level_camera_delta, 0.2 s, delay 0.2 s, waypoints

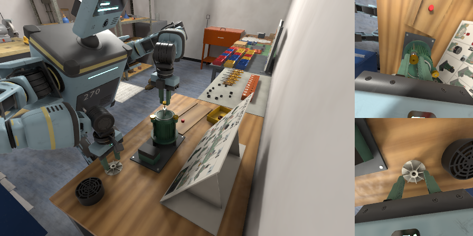R -236 537 443, 0 100 0, -46 0 -89, 48. L -41 383 660, -1 100 -1, 89 0 -46, 22. Base. Camera 579, 2 58 81, 100 -4 0

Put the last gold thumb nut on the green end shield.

R500499500500501500532 L500500500500500500493 B500500500
